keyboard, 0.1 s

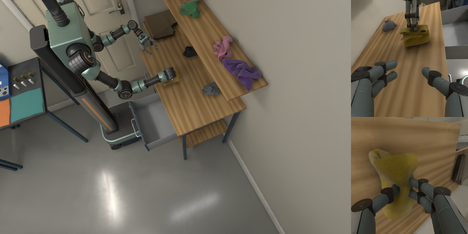R -127 1248 983, -10 79 61, -27 -61 75, 12, tips 0 -25 145, 12 5 146, -12 3 146. L -254 1188 1175, 59 57 -57, -80 34 -49, 44, tips 0 31 145, 12 -30 147, -12 -30 146. Base. Camera 2148, -6 90 44, 100 6 0

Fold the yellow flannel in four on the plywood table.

R> x12
